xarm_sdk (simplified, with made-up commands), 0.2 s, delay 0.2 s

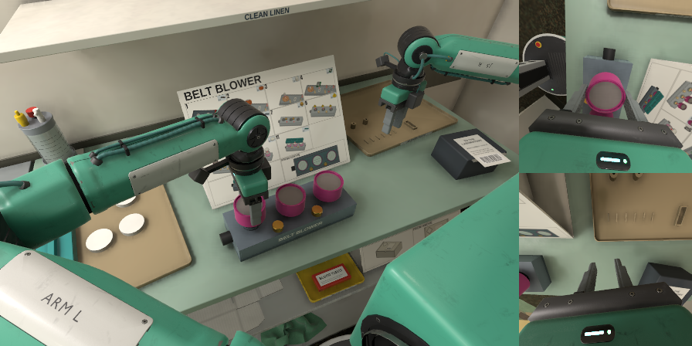R 487 -338 121, -1 0 -100, 5 -100 0, 34. L 465 117 110, 0 1 -100, 98 -19 0, 67. Base. Camera 96 294 610, 62 -35 -70, -52 -85 -4
right.set_servo_cartesian([486.5, -337.6, 120.6, -179.8, 0.5, 3.0])
right.set_gripper_position(264)
left.set_servo_cartesian([465.1, 116.6, 110.5, -179.9, -0.3, 79.1])
left.set_gripper_position(520)
base.move(0.0, 0.0, 0.0)

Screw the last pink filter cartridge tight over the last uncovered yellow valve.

right.set_servo_cartesian([486.4, -337.7, 120.6, -179.7, 0.5, 3.0])
left.set_servo_cartesian([465.6, 117.8, 108.7, -179.9, -0.3, 79.1])
left.set_gripper_position(482)
base.move(0.1, 0.0, 0.0)
